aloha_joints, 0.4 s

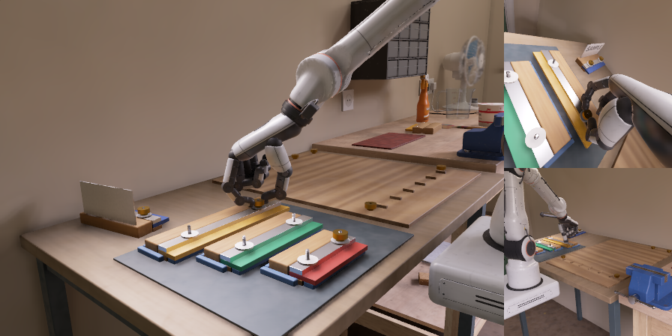R joints -25 -2 129 5 17 -17, 524 248 34, -1 0 -100, 87 49 -1, 0, tips 11 52 154, 39 79 156, 9 63 98, -14 59 88, -30 57 79. Torso joints 435. Camera -38 858 317, 67 -71 -24, -73 -68 -4
[-0.443, -0.031, 2.259, 0.091, 0.303, -0.298, 0.00, 0.011, 0.052, 0.154, 0.039, 0.079, 0.156, 0.009, 0.063, 0.098, -0.014, 0.059, 0.088, -0.030, 0.057, 0.079, 0.435]

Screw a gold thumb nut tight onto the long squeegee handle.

[-0.444, -0.031, 2.259, 0.090, 0.303, -0.296, 0.00, 0.021, 0.054, 0.151, 0.032, 0.077, 0.153, 0.009, 0.063, 0.098, -0.014, 0.059, 0.087, -0.030, 0.057, 0.079, 0.435]
